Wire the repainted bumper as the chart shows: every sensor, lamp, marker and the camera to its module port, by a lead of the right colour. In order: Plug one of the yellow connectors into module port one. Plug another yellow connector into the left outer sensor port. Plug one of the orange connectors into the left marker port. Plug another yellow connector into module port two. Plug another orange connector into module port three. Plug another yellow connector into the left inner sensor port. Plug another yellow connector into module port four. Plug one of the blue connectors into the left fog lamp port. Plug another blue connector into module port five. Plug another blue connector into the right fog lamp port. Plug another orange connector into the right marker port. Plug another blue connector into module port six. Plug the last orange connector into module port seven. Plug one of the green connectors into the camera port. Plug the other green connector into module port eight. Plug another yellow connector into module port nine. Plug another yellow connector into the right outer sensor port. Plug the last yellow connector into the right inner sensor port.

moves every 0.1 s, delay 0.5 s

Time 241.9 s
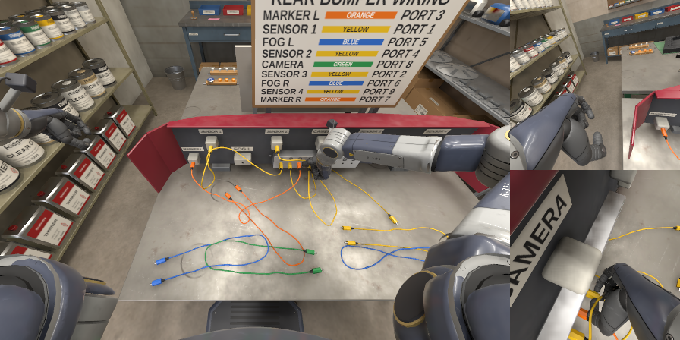C552 R554642360446576536582557501007t517531606i518562607m507543570r490541562l478539556e608552292 L390584338533593519551500414015t518474606i517431607m506456574r490459566l478460559e379584243 E500552

R503496498
R505492496
R507488492
R508484485
R508481477
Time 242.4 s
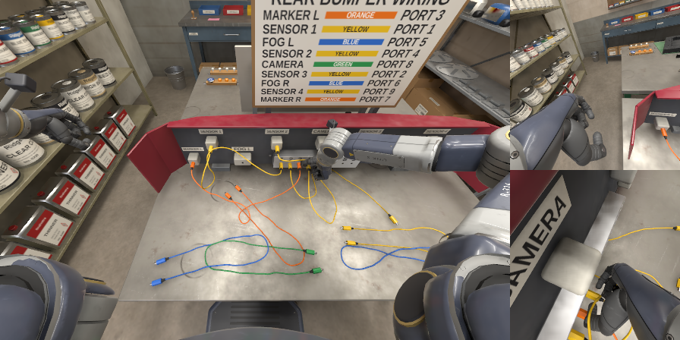C552 R554642360446576536582557501016t517525606i517569608m506544574r490540565l479539559e608552292 L390584338533593519551500414015t518474606i517431607m506456574r490459566l478460559e379584242 E500552

R506481469
R503484462e517495474
R502487461e519505472
R501491464
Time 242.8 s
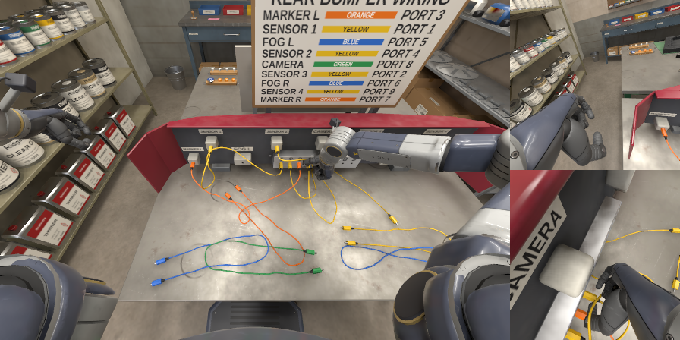C552 R556639358446576535582557501016t517525606i517568608m506544574r490540566l479539559e610550290 L390584338533593519551500414015t518474606i517431607m506456574r490459566l478460559e379584242 E500552

R500495472
R500497481e506502489
R501498489t500501500e505506492
Re502504497
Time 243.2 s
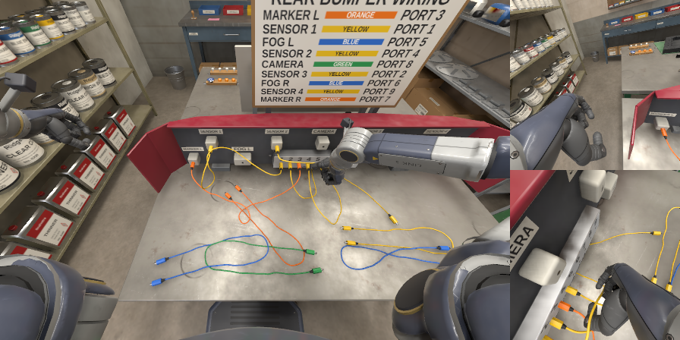C552 R559631345446576536582557501016t517525606i517568608m506544574r490540566l479539559e616544280 L390583338533593519551500414015t518474606i517431607m506456574r490459566l478460559e379583243 E500552

hold
hold
R497498498500499499500t500495500i500504500
R493496496500498497500t498490501i499509500
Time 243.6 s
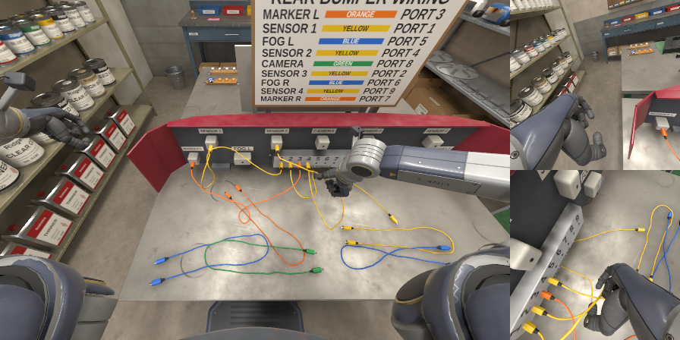C552 R559628333446576536582557501016t517525606i517568608m506544574r490540566l479539559e621544273 L390583338533593519551500414015t518474606i517431607m506456574r490459566l478460559e379583243 E500552

R487494494501497493500e491502517
R481492493502496490500t499495500i499505500e488506524
R476489490502494489500e481500530
R473487488502492489500e476491532
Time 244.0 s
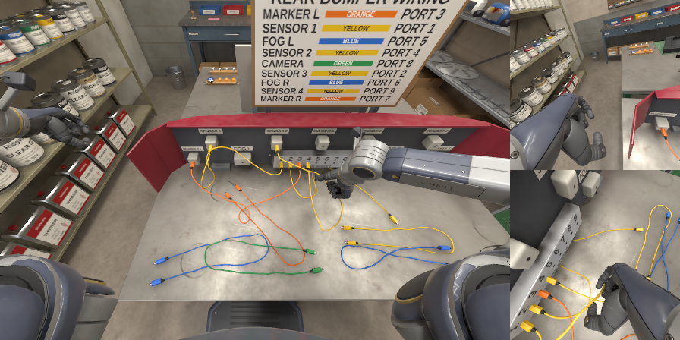C552 R559627332446576536582557501015t517526606i517568608m506544574r490540566l479539559e622545271 L390583338533593519551500414015t518474606i517431607m506456574r490459566l478460559e379583243 E500552

R471487486502489489500e473489532
R470487484503488490500
R470486483503487490500
R470486483502487490500
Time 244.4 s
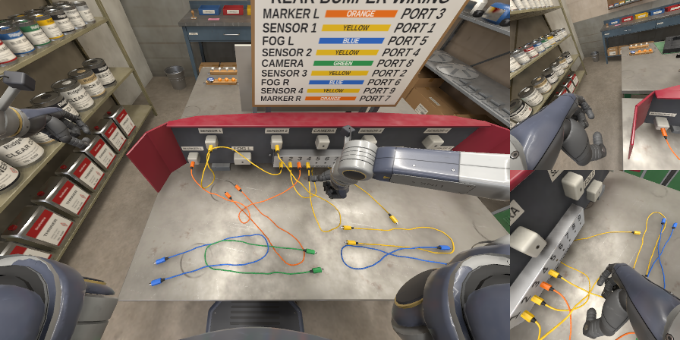C552 R554625330452581534587549506029t515516607i516577608m506544574r490540566l479539559e618545278 L390583338532593519551500414015t518474606i517431607m506456574r490459566l478460559e378583243 E500552

R473487484502488491500
R477489487502490493500
R484493490502493495500
R490496493501495497500
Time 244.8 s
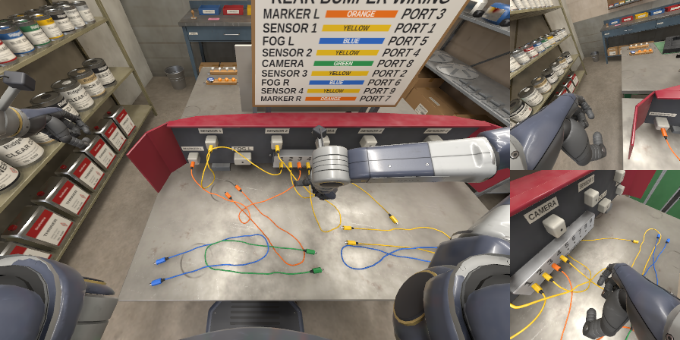C552 R542620324461587531592534521030t516516607i516578608m506544574r490540566l479539559e607541292 L390583338533593519551500414015t518474606i517431607m506456574r490459566l478460559e379583243 E500552

R496498496
hold
hold
R496501497500497500500t501505500i501495500
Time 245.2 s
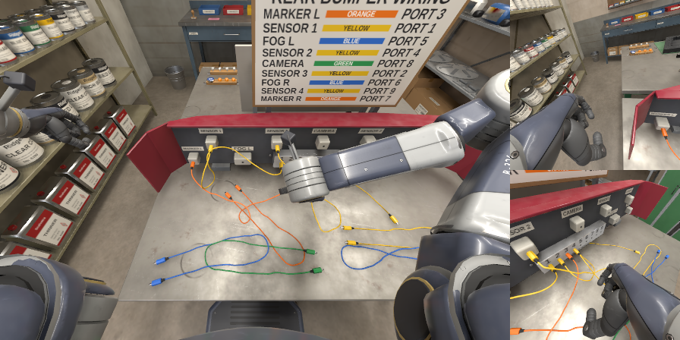C552 R530614318468591527590520538030t516516607i516578608m506544574r490540566l479539559e592537302 L390583338533593519551500414015t518474606i517431607m506456574r490459566l478460559e379583243 E500552

R488503494501494500500
R477506490501489499500i501495500
R467509486501484499500t500503500i500495500
R459512483502480499500i500495500
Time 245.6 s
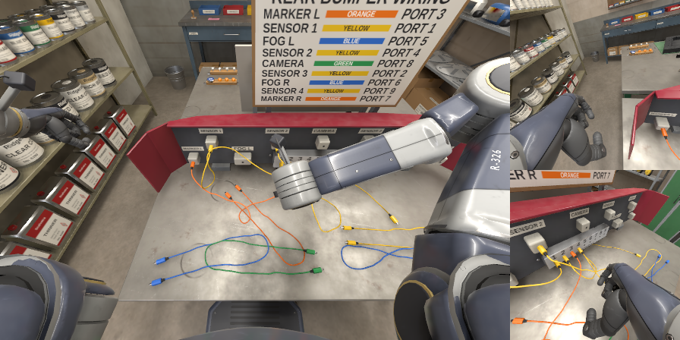C552 R527613316469591527589517542030t516516607i516578608m506544574r490540566l479539559e587536304 L390583338533593519551500414015t518474606i517431607m506456574r490459566l478460559e379583243 E500552

R454512482502478499500i500497500
R452513481502477498500t501502500
R452513481502477498500t500500499i500498499
R453512480502477499500t501504498i501495498m500500498r500500498l500500499
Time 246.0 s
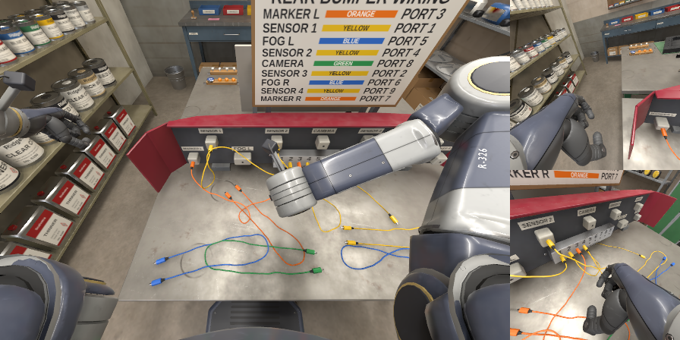C552 R521615314468591524585517550023t516521607i517573608m506544574r490540566l479539559e582537307 L390583338532593519551500414015t518474606i517431607m506456574r490459566l478460559e379583243 E500552

R454512481502478499500t500501500i500499500m499500500r500499500l500500501
R454512481503478499500t500504499i500497499m500500499r500500499l500500499
R453512481503477500500t500500501i499503501m500500501r500500501l500500501
R453513481502477500500
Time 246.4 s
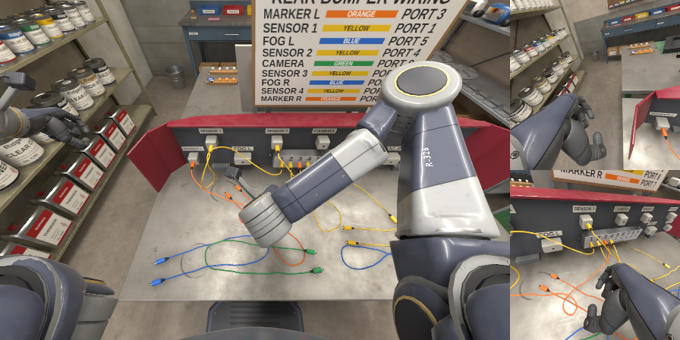C552 R502620307464592516565513575018t517523607i517568608m506544574r490540566l479539559e562541313 L390583338533593519551500414015t518474606i517431607m506456574r490459566l478460559e379583243 E500552

R453512481503477501500
R453512481503477501500
R453512481503477500500
R453513482502478501500
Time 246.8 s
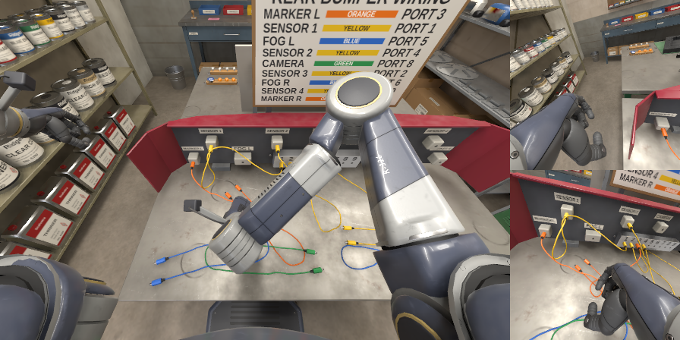C552 R480626298462592506536508593014t517526606i518565607m506543574r490540565l478539559e543545313 L390583338532593519551500414015t518474606i517431607m506456574r490459566l478460559e379583243 E500552

R454513483502479501500
R462515486502482501500
R472517489502486501500
R484518493501492501500
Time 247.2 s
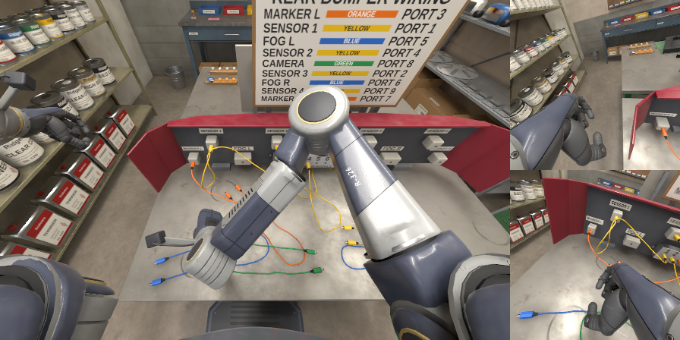C552 R459632290462592497502504600015t517526607i517568608m506543574r490540566l478539560e529549310 L390583338532593519551500414015t518474606i517431607m506456574r490459566l478460559e379583243 E500552

R494518497500497501500
R499514499500499500500
R501509500
hold
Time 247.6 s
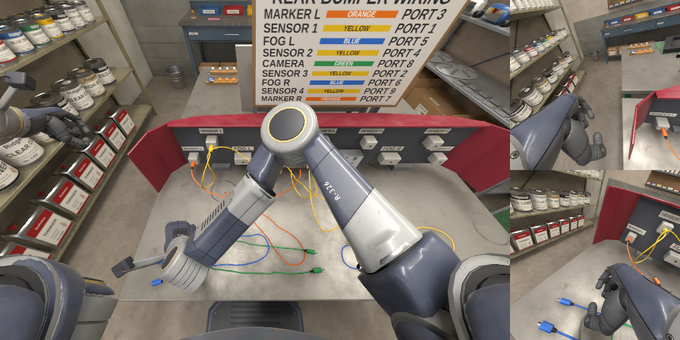C552 R440639282464593488471501596015t517526607i517568608m506543574r490540566l478539560e518554305 L391583338533593519551500414015t518474606i517431607m506456574r490459566l478460559e379583243 E500552

hold
R501499499
hold
R500500499
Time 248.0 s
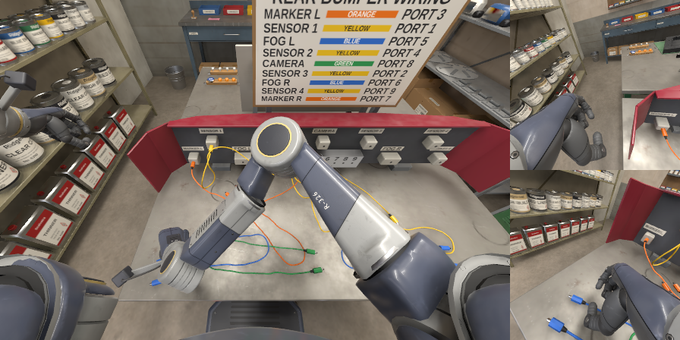C552 R435646280465593486463500593015t517526607i517568608m506543574r490540566l478539560e515559304 L391583338533593519551500414015t518474606i517431607m506456574r490459566l478460559e379583243 E500552

R497504498
R493510496
R490516494500501501500
R488520494
R490521495
R494518496
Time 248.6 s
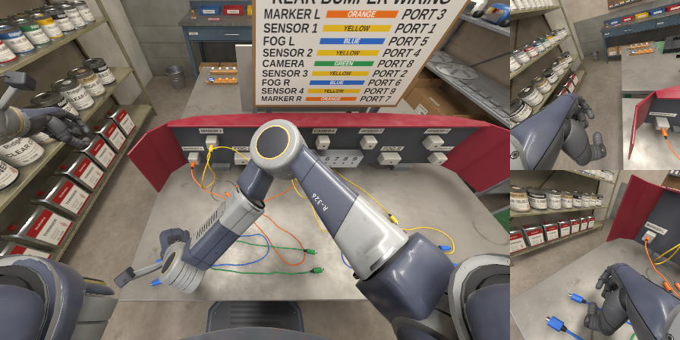C552 R435647280465593486463500593015t517526607i517568608m506543574r490540566l478539560e515560303 L391583338533593519551500414015t518474606i517431607m506456574r490459566l478460559e379583243 E500552

R498513498
R500509499
hold
hold
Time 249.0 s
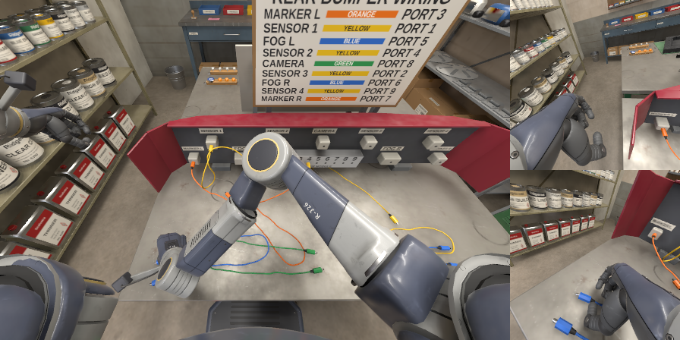C552 R431654279465593486464500593015t517526607i517568608m506543574r490540566l478539560e510565300 L391583338533593519551500414015t518474606i517431607m506456574r490459566l478460559e379583243 E500552

hold
Rt500504501i501496501
hold
Rt500504500i501495500
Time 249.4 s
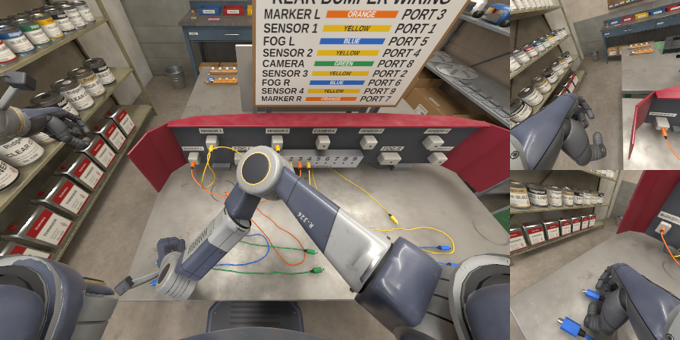C552 R428660278464592486464500593015t517526606i517568607m506543574r490540566l478539560e508570298 L391583338533593519551500414015t518474606i517431607m506456574r490459566l478460559e379583243 E500552

Ri500495500
Rt499502500i500495500
Rt499502500i500495500
Rt499503501i500496501
Rt499504501i500496501
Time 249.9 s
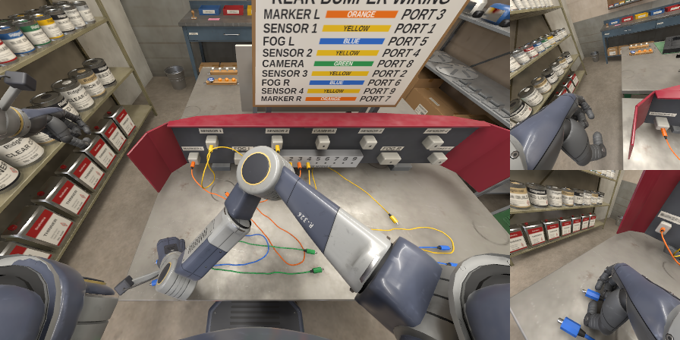C552 R428660278464592486464500593011t518528606i518565608m506543574r490540566l478539560e508570298 L390583338533593519551500414015t518474606i517431607m506456574r490459566l478460559e379583243 E500552

Rt500503499i501497498l501500499
Rt501510494i502490493m500500497r500500498l501501498
Rt502517490i504484489r500500497l501500497
R502502499t502518490i504483489m500500497r500500497l501500497
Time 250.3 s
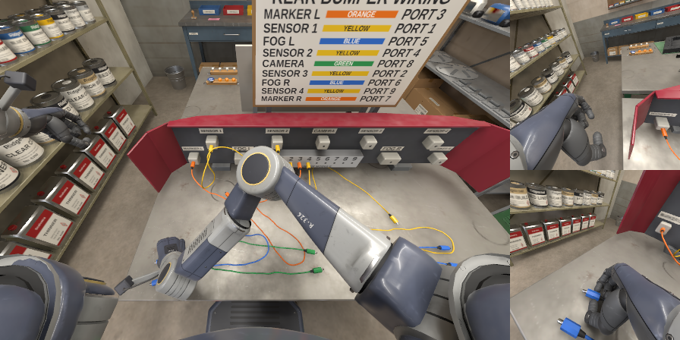C552 R428660278464592486464500593006t518531606i518560607m506543574r490540566l478539560e508570298 L390583338533593519551500414015t518474606i517431607m506456574r490459566l478460559e379583243 E500552

Rt502518491i504482490m500500497r500500497
R502498498m500500497r500500497l500500498
R502494498m500500497r500500497l500500498
R501484499t502517491i504483490m500500497r500500497l500500498
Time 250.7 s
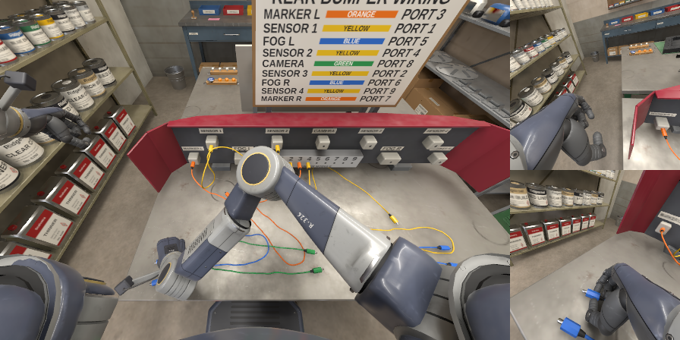C552 R428660278464592486464500593003t518533605i518558607m506543573r490540565l479539559e508570298 L390583338533593519551500414015t518474606i517431607m506456574r490459566l478460559e379583243 E500552

R501473500t501512494i503487493m500500497r500501497l500501498
R501465500t500508496i502491495m500500497r500501497l500501498
R501462498t500507496m500500497l500501498
R500468499m500501498r500501498
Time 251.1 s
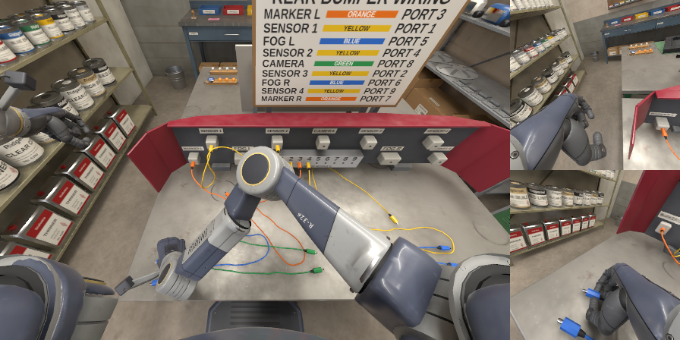C552 R429660278464592486464500593001t518534605i519557607m506544569r490540561l479539556e508570298 L391583338533593519551500414015t518474606i517431607m506456574r490459566l478460559e379583243 E500552

R500479499l500501499
R501489499m500501499r499502499
Rl500501499
hold
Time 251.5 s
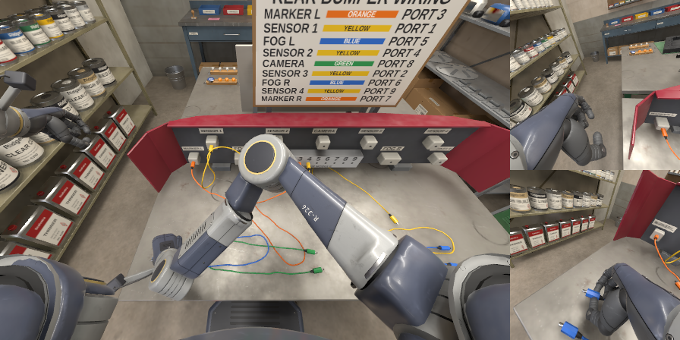C552 R429650278464592486464500593002t518534606i518558608m506544565r490541558l479540553e510563300 L391583338533593519551500414015t518474606i517431607m506456574r490459566l478460559e379583243 E500552

hold
R503494500
R507486502
R513474505
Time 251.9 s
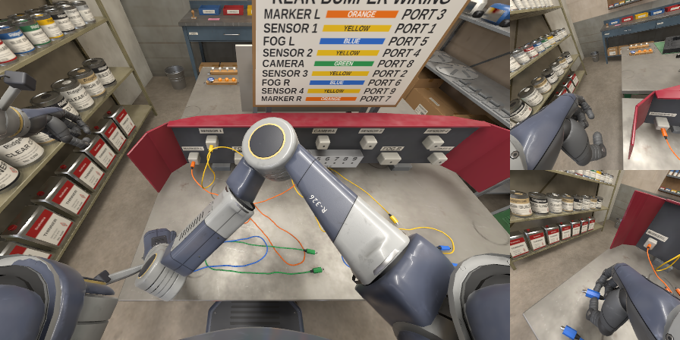C552 R429640278464592486464500593002t518534606i519558608m506545563r490542556l478541551e511557301 L391583338533593519551500414015t518474606i517431607m506456574r490459566l478460559e379583243 E500552

R518463507500500501500
R522455508t501508496i502489493
R524451509500500501500t501510495i502487492
R525450509t501512494i502486491
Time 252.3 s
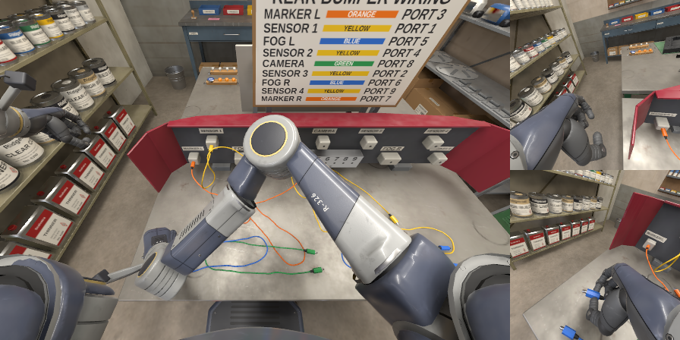C552 R429638278464592486464500593003t518534606i519558608m506545563r490543556l478542551e512556301 L391583338533593519551500414015t518474606i517431607m506456574r490459566l478460559e379583243 E500552

R525449509499500501500t502515492i502484489
R524448509498499503500t502516491i503483488e547487510
R523447510498498505500t502518489i504481487e551504513
R523445512496497508500e556507510
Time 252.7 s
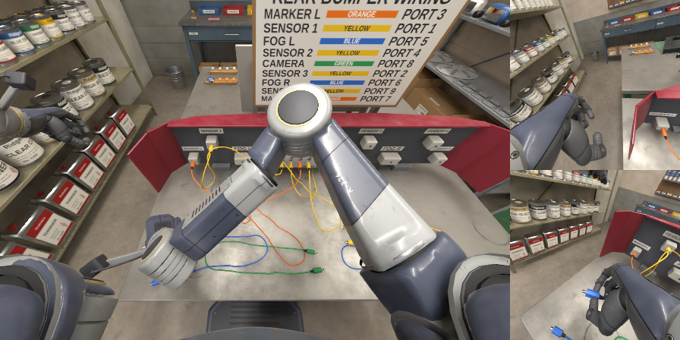C552 R437622281463592487464499593002t518534606i520558608m506545563r490543556l478542551e521545306 L391583338533593519551500414015t518474606i517431607m506456574r490459566l478460559e379583243 E500552

R522443513495497511500t502518490e558511507
R521442513495496513500e557512502
R521442512495496513500e553509497
R520441512495496513500
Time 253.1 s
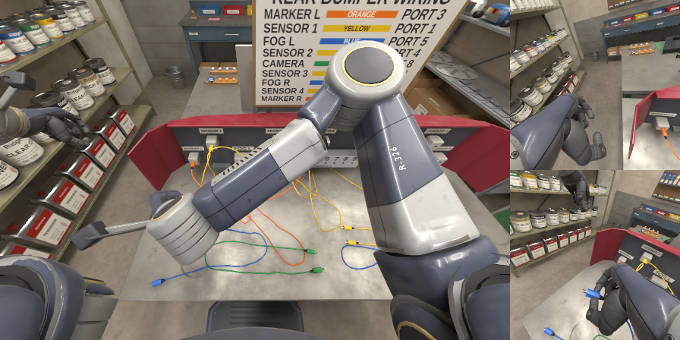C552 R447599286460590485464500593002t518534605i518557607m506545563r490543556l478542551e538533309 L391583338533593519551500414015t518474606i517431607m506456574r490459566l478460559e379583243 E500552

R520442512495495514500
R521442512494495514500
R520443512494496514500
R514444511495495516500
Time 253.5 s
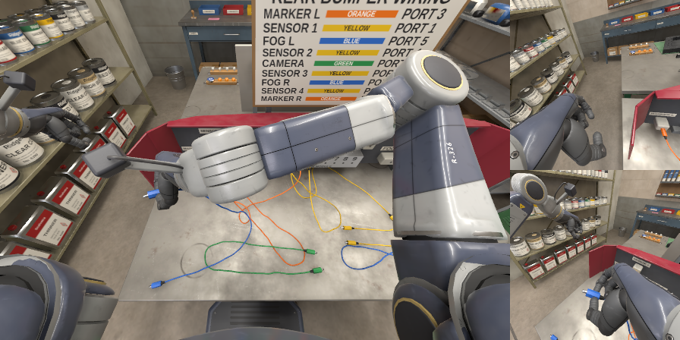C552 R456574291447582477459499591002t518534606i519557607m506545563r490543556l478542551e563537312 L390583338533593519550500414015t518474606i517431607m506456574r490459566l478460559e379583243 E500552

R507444509495494518500e507518501
R498445506494494522500e497517504
R490447504493494525500t503514493i503485491e486523509
R485448503493493527500e476526512
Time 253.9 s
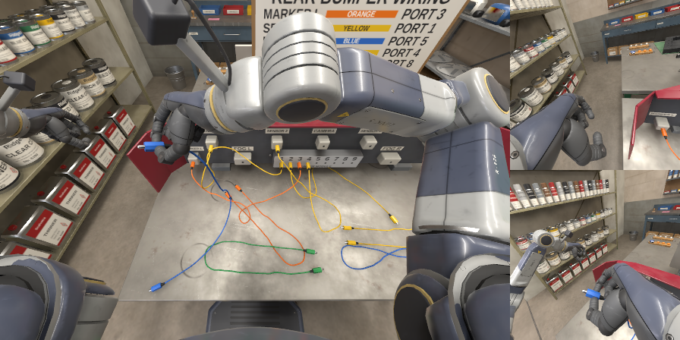C552 R464548297434567467454498589002t518534606i519557607m506545563r490543556l478542551e581541308 L390583338533593519551500414015t518474606i517431607m506456574r490459566l478460559e379583243 E500552

R482448503494492528500t503516491i504483489e470524512
R481448503494493528500t502518489i504482487
R481450502494494527500
R484454500494494523500t502518490
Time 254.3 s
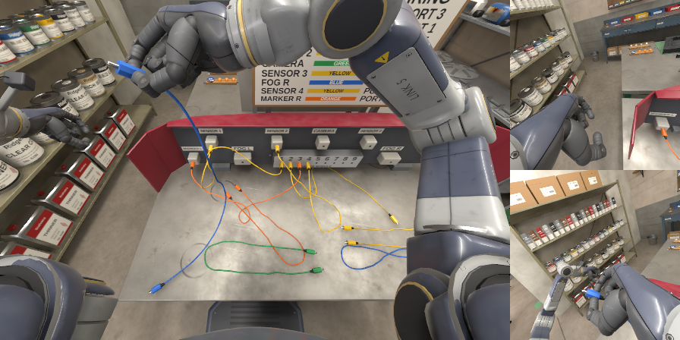C552 R465523300421542456448490585002t518534606i519557607m506545563r490543556l478542551e584548308 L390583338533593519551500414015t518474606i517431607m506456574r490459566l478460559e379583243 E500552

R488458499495495519500i504482488
R493464499496497513500
R498469499497498507500
R501474498498499504500t502516491i504483489
